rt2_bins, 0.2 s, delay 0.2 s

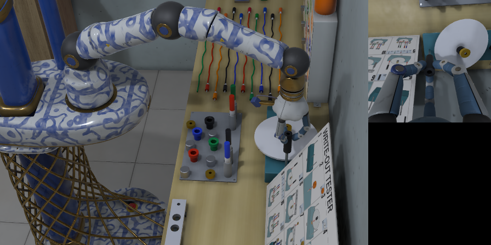R 647 -181 169, -1 1 -100, 58 82 0, 16, tips 0 -16 146, 14 8 146, -14 8 146. Base. Camera 544 -1331 1302, -11 72 -68, 99 8 -7

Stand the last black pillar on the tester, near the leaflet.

0 128 128 110 128 128 128 253 128 128 128 128 128 128 128 128 128 128 128 128
